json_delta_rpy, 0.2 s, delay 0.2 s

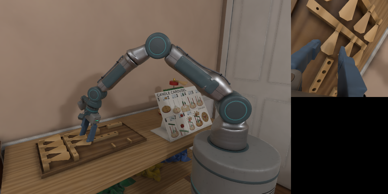R 516 541 82, 25 31 -92, 89 31 35, 52. Base. Camera -388 686 507, 83 -49 -25, -51 -86 0

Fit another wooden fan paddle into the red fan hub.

{"arm": {"position": {"x": -0.7, "y": -1.2, "z": -17.4}, "rotation": {"roll": 0.1, "pitch": -0.4, "yaw": 0.5}}}
